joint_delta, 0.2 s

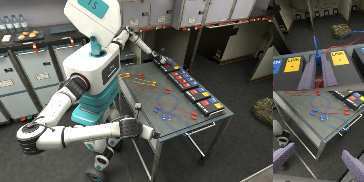R joints 127 72 -123 107 -46 67 121, 428 -229 1068, 6 63 -78, 99 -10 0, 128. L joints 76 100 -118 89 -14 -26 -54, 387 775 880, 64 59 -49, 68 -73 0, 15. Torso joints 382. Base. Camera 556 -713 1728, -26 72 -64, 94 35 1

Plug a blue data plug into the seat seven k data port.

R500497501499501500502500 L499494494493502506504485 B500500500
